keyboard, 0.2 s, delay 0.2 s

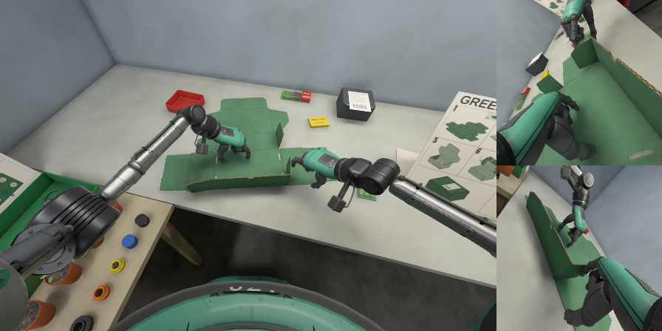R 167 514 333, -10 96 24, -67 -25 70, 48, tips 15 4 124, 14 90 125, 6 43 75, -10 40 66, -22 39 60. L -46 552 426, 1 100 1, -98 1 -18, 48, tips 17 -3 124, 15 -90 126, 6 -44 74, -10 -40 66, -22 -39 59. Base. Head 1 51. Camera 569, 0 81 58, 100 0 0

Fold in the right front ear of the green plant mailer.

R> a15 r6 s5 k4 e9 l1 index 1 -1 -1 L> x4 index 0 -1 -1
